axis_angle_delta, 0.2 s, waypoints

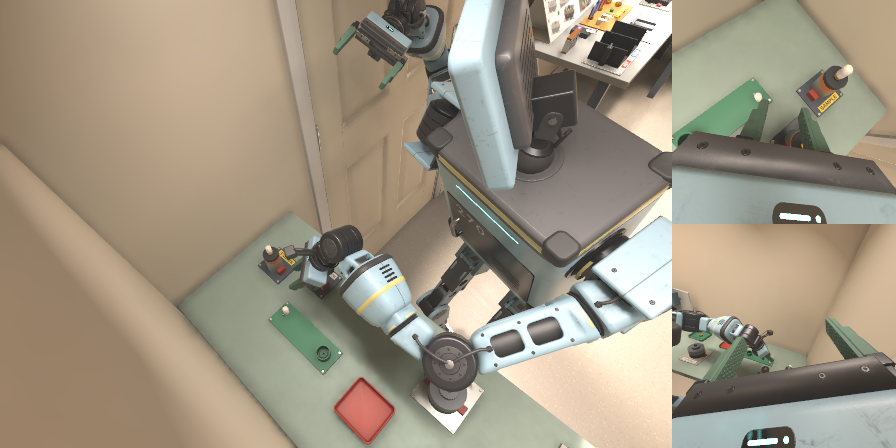R 192 -366 1364, 89 46 -7, 44 -79 44, 110. L 501 -206 981, 50 -35 -79, -57 -82 1, 43. Camera 579 267 1841, -23 -53 -82, -86 50 -8

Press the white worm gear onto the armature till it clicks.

right position: 0.0 0.0 0.0
left position: 3.2 0.9 -3.0; rotation: 0.03 -0.15 0.99 2.5
